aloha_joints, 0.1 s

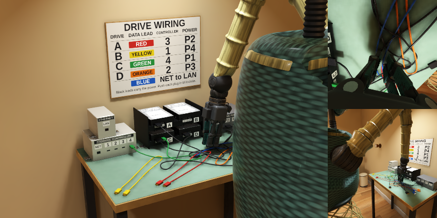R joints 139 9 7 123 -6 -16 102, 611 -171 44, 2 17 -98, -99 12 0, 16. Torso joints 597. Base. Camera -493 692 619, 82 -49 -30, -52 -85 -3
[2.432, 0.160, 0.126, 2.148, -0.106, -0.279, 1.781, 0.14, 0.597, 0.000, 0.000, 0.000]

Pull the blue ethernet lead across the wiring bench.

[2.423, 0.158, 0.126, 2.148, -0.105, -0.269, 1.780, 0.13, 0.597, 0.000, 0.000, 0.000]
